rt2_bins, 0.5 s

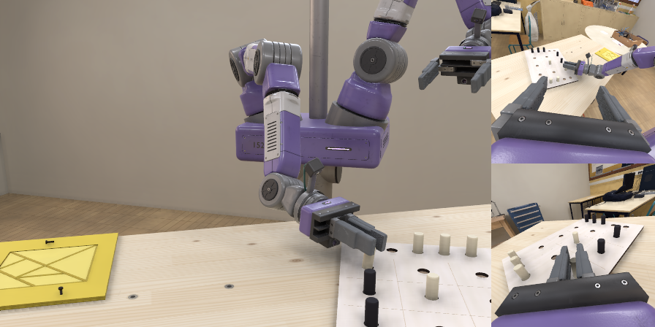R 613 227 55, 56 82 -13, 83 -56 0, 16. L 278 331 280, 84 -36 -40, -39 -92 2, 94. Camera 1367 299 358, -91 -34 -23, -35 94 -2

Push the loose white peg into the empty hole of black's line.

0 128 129 130 128 128 128 222 128 128 128 128 128 128 0
